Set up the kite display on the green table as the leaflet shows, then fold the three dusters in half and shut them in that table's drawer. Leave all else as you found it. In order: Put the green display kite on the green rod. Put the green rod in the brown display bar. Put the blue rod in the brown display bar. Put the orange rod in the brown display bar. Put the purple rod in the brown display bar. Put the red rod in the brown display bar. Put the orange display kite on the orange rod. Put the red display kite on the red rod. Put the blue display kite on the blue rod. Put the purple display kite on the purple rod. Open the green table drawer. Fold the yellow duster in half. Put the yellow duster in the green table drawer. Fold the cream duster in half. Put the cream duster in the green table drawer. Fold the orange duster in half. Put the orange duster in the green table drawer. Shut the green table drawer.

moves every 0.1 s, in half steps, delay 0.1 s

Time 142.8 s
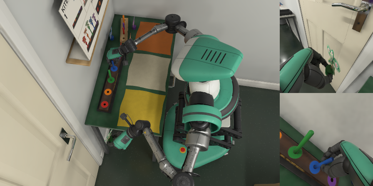C563 R450861485493600505401492508003t515537624i524558626m506553625r490542559l479540554e541830537 L455852360446579529548500588011t515471624i515435625m506455562r490457556l478458551e540812299

R500508500
R500508500
R500498500
hold
hold
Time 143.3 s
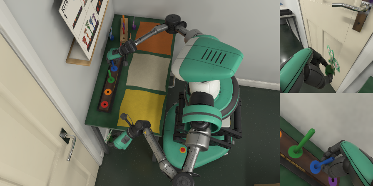C563 R450862486493600505401492508003t514538624i524558625m506553625r490542559l479540554e541830537 L455852360446579529548500588011t515471624i515435625m506455562r490457556l478458551e540812299

hold
hold
hold
Rt501503499i499497499
Rt500499500i500499500
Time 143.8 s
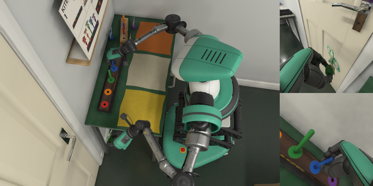C563 R449861486493600505401492508003t514538624i524558625m506553625r490542559l479540554e541830537 L455852360446579529548500588011t515471624i515435625m506455562r490457556l478458551e540812299

Ri500501500m500501500
Rt500499500i500502500m500502500
Rt500498500i500503500m500503500
Rt500497500i500503500m500504500
Rt500492500i500508500m500511500r500500502l500500502
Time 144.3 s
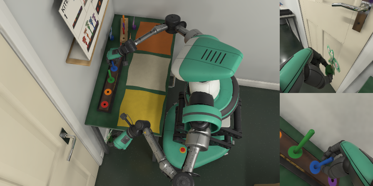C563 R449861486493600505401492508008t514535624i524561626m506555625r490542559l479540554e541830537 L455852360446579529548500588011t515471624i515435625m506455562r490457556l478458551e540812299

Rt501491500i500508500m500512500l500498503 Lt502488497
Ri500505500
Ri500502500r499500502l500499503
hold
Rr500500502
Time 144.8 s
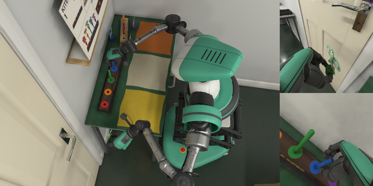C563 R449861486493600505401492508027t515526624i524568626m506568625r490542562l478539557e541830537 L455852360446579529548500588011t515471624i515435625m506455562r490457556l478458551e540812299

Rr500500502l501500502
hold
Rr500500502
Rr500499501
Rr500499501
hold
Rr500499501
R501492502
R501478502
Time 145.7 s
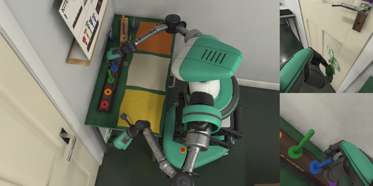C563 R449861486493600505401492508028t515526624i524568626m506568625r490541566l479539560e541830537 L455852360446579529548500588011t515471624i515435625m506455562r490457556l478458551e540812299

R500458500
R501440497
R502438508
R505452527
R509468549
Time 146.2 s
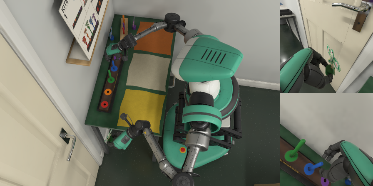C563 R450849487492600505401492508028t515526624i524568626m506568625r490540566l479539560e539827537 L455852360446579529548500588011t515471624i515435625m506455562r490457556l478458551e540812299

R512482561499502498500
R511490568499504498500
R511494571499504498500
R509496572499506498500
R509496572499508498500e535482518
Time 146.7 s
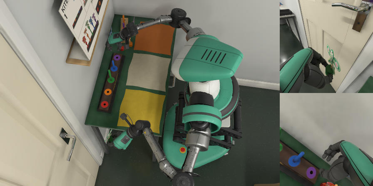C563 R452845504494600504401493510028t515526624i524568626m506568625r490540566l479539560e548824542 L455852360446579530548500588011t515471624i515435625m506455562r490457556l478458551e540812299

R511496571498508497500e534480517 Lt500488497i502513496
R508496570499506498500
R508496570499506498500
R510498569497508499500
R511496571497508499500
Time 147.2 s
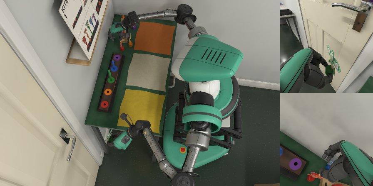C563 R455845523496600503402495517028t515526624i524568626m506568625r490540566l479539560e557820546 L455852360446579529548500588011t515471624i515436625m506455562r490457556l478458551e540812299

R509496572499506498500
R509496572498506497500
R508496570499508498500
R508496570499508498500
R510496569499506498500
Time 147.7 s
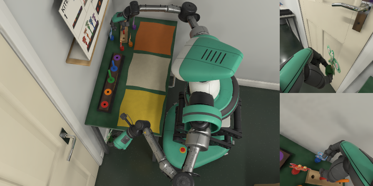C563 R457844542498600502403497524028t515526624i524568626m506568625r490540566l479539560e563817548 L455852360446579529548500588011t515471624i515436625m506455562r490457556l478458551e540812299

R511496571499506498500
R511496571499508498500
R511496571499508498500
R508498570499508498500
R510502569499506498500
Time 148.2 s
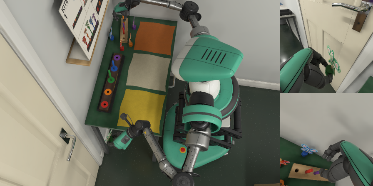C563 R460843560500600500405500530028t515526624i524568626m506568625r490540566l479539560e565816549 L455852360446579529548500588011t515471624i515436625m506455562r490457556l478458551e540812299

R510512566
R511516559
R508516544
R506510529
hold
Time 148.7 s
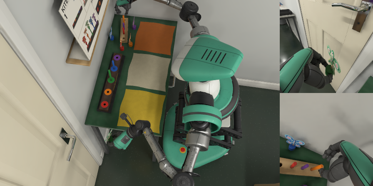C563 R462846575501600500405501532028t515526624i524568626m506568625r490540566l479539560e565817549 L455852360446579529548500588011t515471624i515436625m506455562r490457556l478458551e540812299

hold
hold
hold
R502506499
R502512499
R502520499
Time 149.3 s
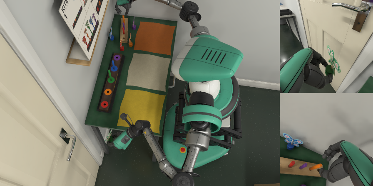C563 R462847576500600500405500532028t515526624i524568626m506568625r490540566l479539560e565817549 L455852360446579529548500588011t515471624i515436625m506455562r490457556l478458551e540812299

R501526497
R501530497e508496502
R502528499
R501526502
R500530500 Lt502488497
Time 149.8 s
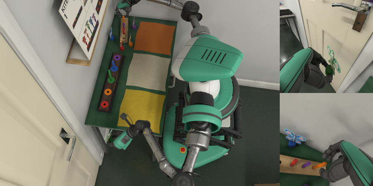C563 R462853576500600500405500532028t515526624i524568626m506568625r490540566l479539560e567817549 L455852360446579529548500588011t515471624i515436625m506455562r490457556l478458551e540812299

R500530500
R500528500
R502522499
R500516500
hold
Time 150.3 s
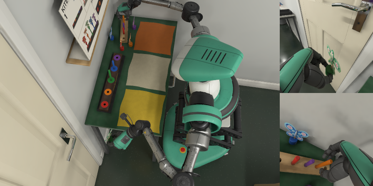C563 R462861576500600500405500532028t515526624i524568626m506568625r490540566l479539560e567818549 L455852360446579529548500588011t515471624i515436625m506455562r490457556l478458551e540812299

hold
hold
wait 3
R502498499
hold
hold
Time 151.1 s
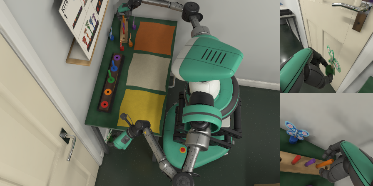C563 R463862576500600500405500532028t515526624i524568626m506568625r490540566l479539560e567818549 L455852360446579529548500588011t515471624i515436625m506455562r490457556l478458551e540812299

hold
Rt500505500i500494500m500495500
hold
Ri500494500m500495500
Rt500504500i500493500m500495500
Ri500494500m500495500
Rt500504500i500493499m500495500
